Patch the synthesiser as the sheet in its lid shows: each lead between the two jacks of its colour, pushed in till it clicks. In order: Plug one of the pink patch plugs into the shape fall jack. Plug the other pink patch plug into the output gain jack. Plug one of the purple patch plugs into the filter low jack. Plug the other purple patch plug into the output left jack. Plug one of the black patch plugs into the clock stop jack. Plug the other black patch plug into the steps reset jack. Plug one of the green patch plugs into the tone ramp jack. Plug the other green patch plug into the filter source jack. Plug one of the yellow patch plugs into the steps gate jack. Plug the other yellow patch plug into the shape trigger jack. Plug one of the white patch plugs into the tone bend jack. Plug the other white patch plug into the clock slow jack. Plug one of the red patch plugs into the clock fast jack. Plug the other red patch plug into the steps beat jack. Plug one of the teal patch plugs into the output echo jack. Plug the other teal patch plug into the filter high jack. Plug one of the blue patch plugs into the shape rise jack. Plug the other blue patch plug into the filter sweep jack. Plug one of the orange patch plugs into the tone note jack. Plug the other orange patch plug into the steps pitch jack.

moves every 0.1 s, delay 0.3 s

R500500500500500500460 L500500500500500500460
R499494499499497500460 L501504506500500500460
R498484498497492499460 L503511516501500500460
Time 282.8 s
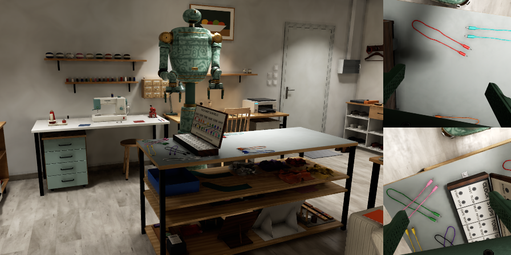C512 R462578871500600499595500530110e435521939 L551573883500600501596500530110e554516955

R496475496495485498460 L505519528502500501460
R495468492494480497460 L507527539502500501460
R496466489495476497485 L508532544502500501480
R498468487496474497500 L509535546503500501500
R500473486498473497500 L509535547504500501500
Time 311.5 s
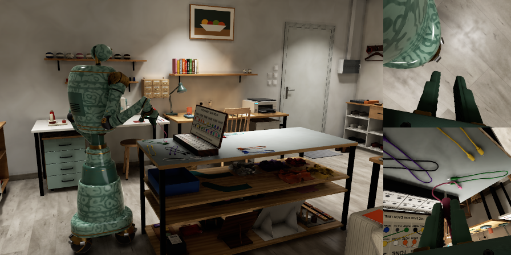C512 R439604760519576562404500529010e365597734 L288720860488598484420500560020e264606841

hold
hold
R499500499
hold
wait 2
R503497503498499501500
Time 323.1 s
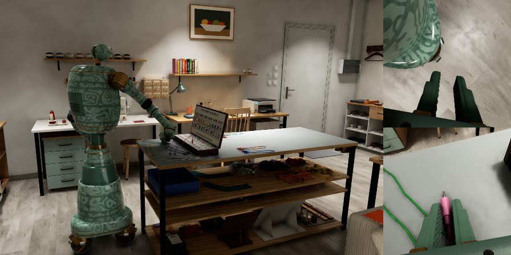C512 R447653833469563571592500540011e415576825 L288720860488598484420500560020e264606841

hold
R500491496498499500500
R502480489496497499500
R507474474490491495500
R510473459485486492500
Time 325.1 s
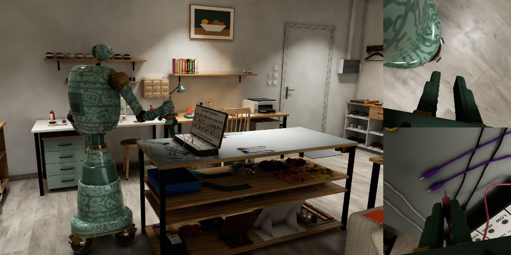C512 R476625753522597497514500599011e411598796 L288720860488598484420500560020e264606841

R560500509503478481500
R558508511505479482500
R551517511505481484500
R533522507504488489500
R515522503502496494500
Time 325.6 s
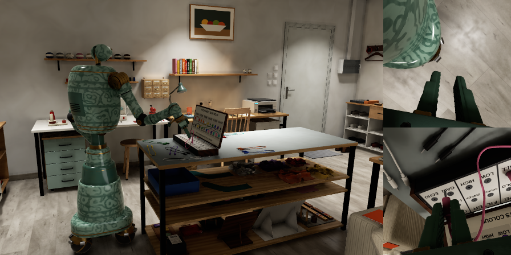C512 R507625754551585515472500596011e416599775 L288720860488598484420500560020e264606841

R504514501501499497500
hold
hold
hold
hold
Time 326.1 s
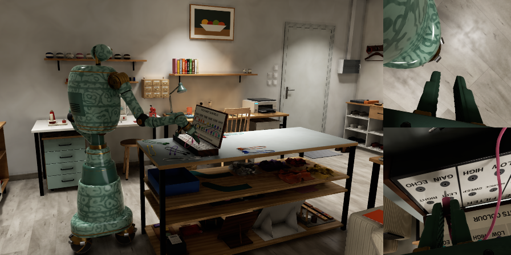C512 R516633756558578524461501592011e417599769 L288720860488598484420500560020e264606841

hold
R500500501
hold
R500499501
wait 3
R500501500500500501500
R501502500499500502500
R501502500499500503500
R501502500499500503500
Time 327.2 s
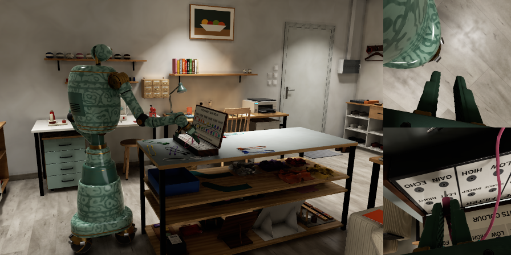C512 R516633756558578524461500592011e417598769 L288720860488598484420500560020e264606841

R502502500499500502500
R501503500
R501504500
R500505500
R500505500
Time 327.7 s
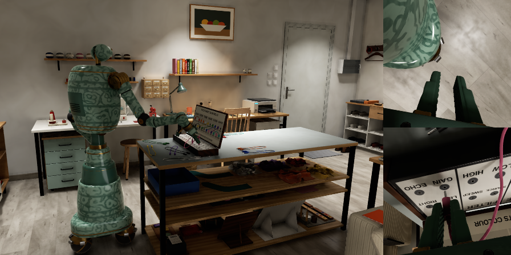C512 R517635756554581523461500592011e419597768 L288720860488598484420500560020e264606841

R499505500
R499505500
R500506500
R500506500
R500506500500500501500
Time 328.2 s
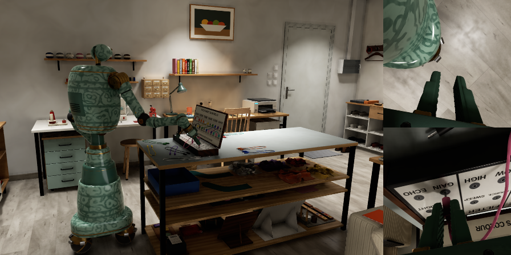C512 R517637756555581523461500592011e419597768 L288720860488598484420500560020e264606841

R500507500
R500508500
R500509500
R499509500
R499511500
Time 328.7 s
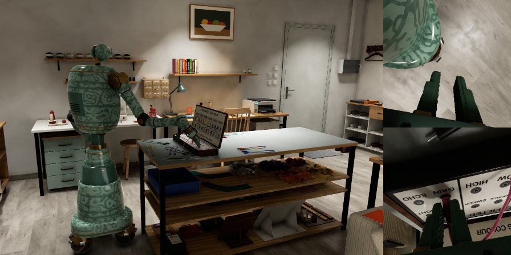C512 R517639756555581523461500592011e419597768 L288720860488598484420500560020e264606841

R500513500
R500516500
R501502499500500501500
R501501499499500502500
hold
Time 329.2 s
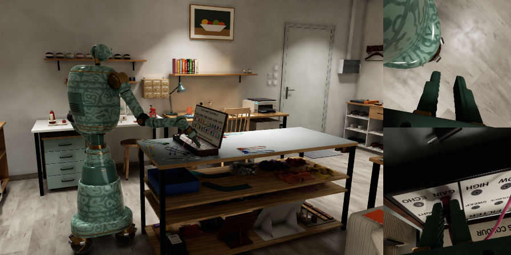C512 R517640756556579523461500592011e418598767 L287720860488598484420500560020e264606841

hold
hold
hold
R501500500500500500500
hold
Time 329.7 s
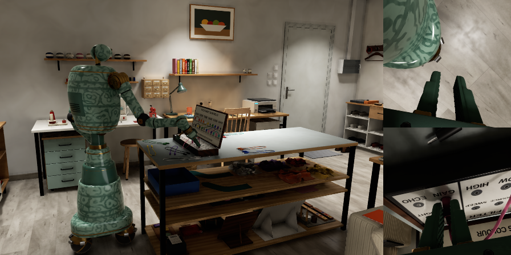C512 R517640757555580523461500592011e419598767 L288720860488598484420500560020e264606841

hold
hold
R500500500
hold
hold
hold
R500500500500500500510
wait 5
R500499500
R495493498499500501500
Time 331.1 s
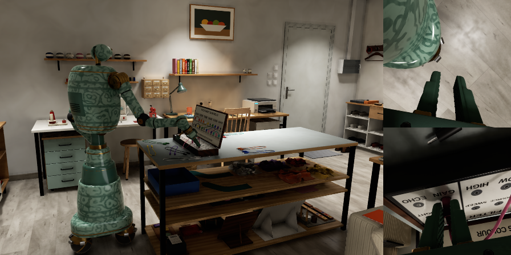C512 R517640757555580523461500592021e419598767 L288720860488598484420500560020e264606841

R489484495
R485473489499497504500
R485465482497493507503
R494470477494488512500
R505480474491482517500
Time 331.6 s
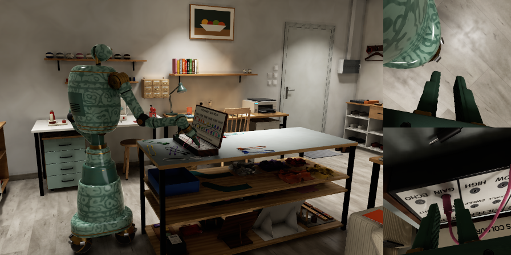C512 R514635755553582523461500592020e417598767 L288720860488598484420500560020e264606841

R509487472489479518500
R506490472488479516500
R495494473488478513500
R483498473488476511500
R471504474488475509500
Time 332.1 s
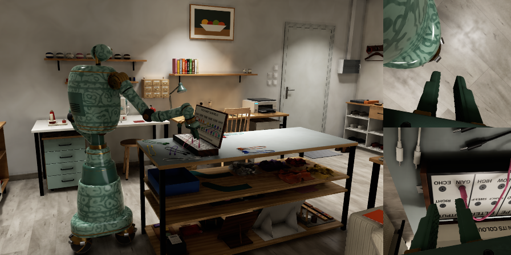C512 R514624742524595520435500576023e435581754 L288720860488598484420500560020e264606841

R462508475490474507500
R453511476491473505500
R446513478491473503500
R444516486489474503500
R446517497486476503500
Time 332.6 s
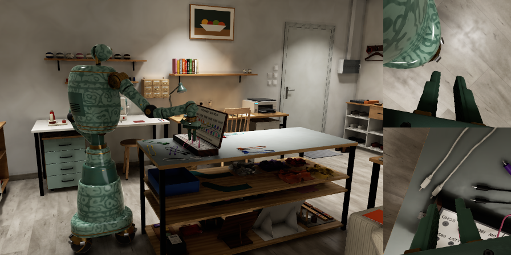C512 R501625727502600504407500538023e430584748 L288720860488598484420500560020e264606841

R456517514480481502500
R468515530476486500500
R481514544474491499500
R491513553472495498500
R499511556473499498500
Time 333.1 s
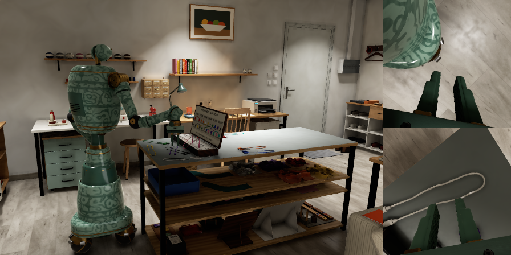C512 R474633726502597474400500495023e401601747 L288720860488598484420500560020e264606841

R504508556475501498500
R506506548479502498500
R506503537484502498500
R504502521491501499500
R502500507
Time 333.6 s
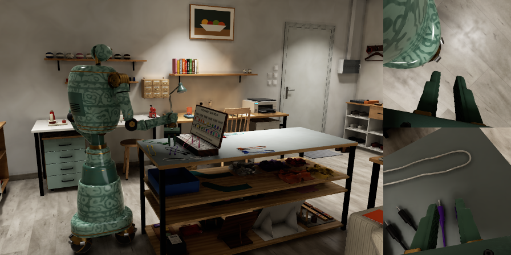C512 R471639754507572431400500490023e402605766 L288720860488598484420500560020e264606841

R500500500500500500500
hold
hold
hold
hold
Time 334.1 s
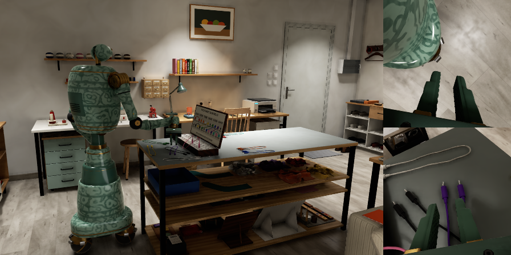C512 R473640762506563423400500492023e404604772 L288720860488598484420500560020e264606841

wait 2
R501502496
R503507486
R504513478
R505517474
R505519475
R503520483
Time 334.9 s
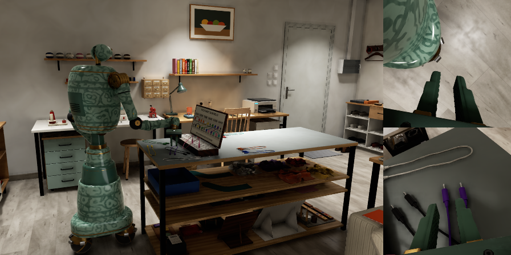C512 R474643757506563423400500492023e405604767 L288720860488598484420500560020e264606841

R501518491
R500513496
R500507498500500500476
R500503499
hold
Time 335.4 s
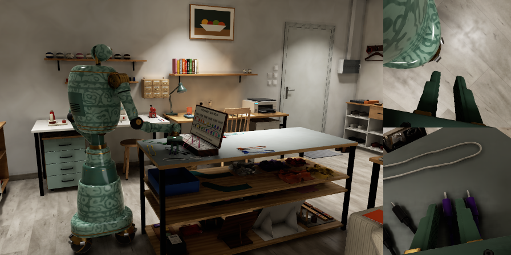C512 R476653749506563423400500492023e408602761 L288720860488598484420500560020e264606841

hold
R498502499
hold
hold
R497490499499499500500
R496475499496497500500
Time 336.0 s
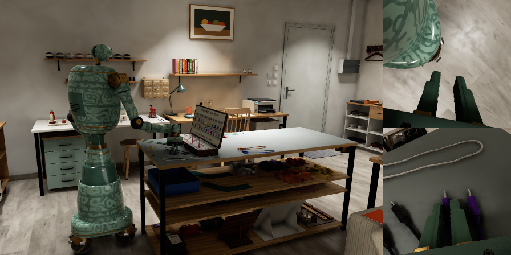C512 R476653749507563423400501492010e408602761 L288720860488598484420500560020e264606841

R494455498489492499500
R489441498482488498500
R486436498478485496500
R485436497476483494500
R485438496475482492500e477495467
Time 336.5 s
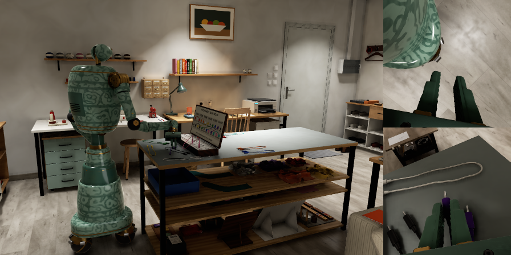C512 R473635748517551416402501480010e401604758 L288720860488598484420500560020e264606841

R485440497475482490500e480490463
R486438498476483488500e485485459
R488434499477484487500e492479457
R491431501479486487500e500477461
R496429503481488487500e511475466
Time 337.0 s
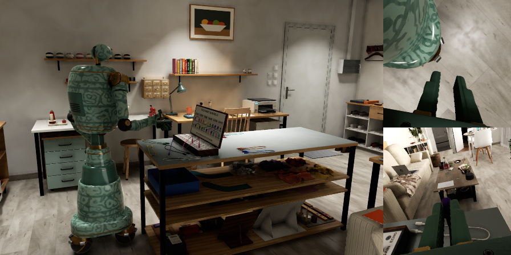C512 R465602746551507414414501449010e389600738 L288720860488598484420500560020e264606841

R501428506484492487500e519478475
R505428508486496488500e527481485
R509430510489499490500e535484495
R513432512491502492500e541487504
R517434513493505494500
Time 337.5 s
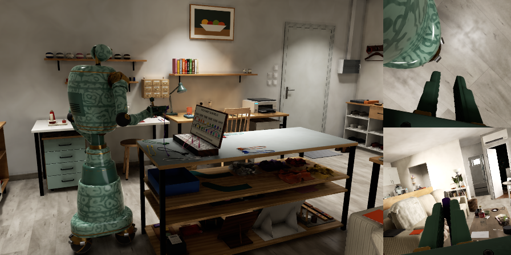C512 R463564748563468429425500434010e396588723 L288720860488598484420500560020e264606841

R519436515494507496500
R520439519496508497500e554484526
R518441523497506497500e552480531
R511444533496501497500
R503451543495496498500
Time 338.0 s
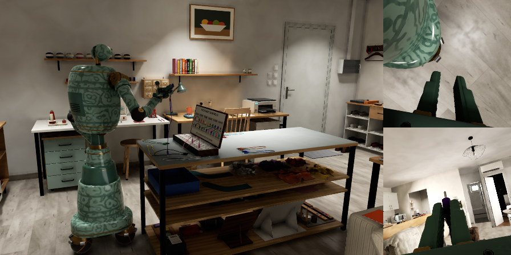C512 R473529756552454427419500442010e423581732 L288720860488598484420500560020e264606841

R492464552496489497500e530485536
R482477559496482497500
R474491562496477497500
R469502561497474497500
R466511559498473497500
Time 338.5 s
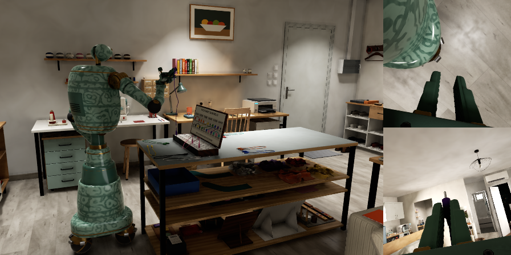C512 R471507780558448437426501432010e442571752 L288720860488598484420500560020e264606841

R464517557499473497500
R464524554499472498500
R465531550500472500500e487518520
R471543541501475503500
R478554530501480506500
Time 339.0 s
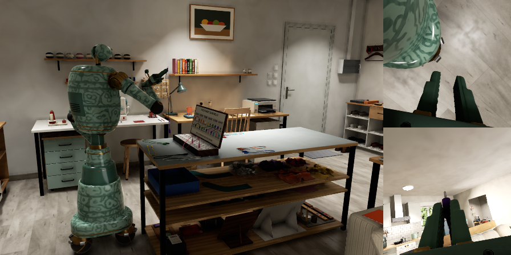C512 R453513812578443473467500406010e441578770 L288720860488598484420500560020e264606841

R490562512501487510500
R502565494501494513500
R511564479501501514500
R517561470501506514500e469512460
R521557465502510514500e470508463
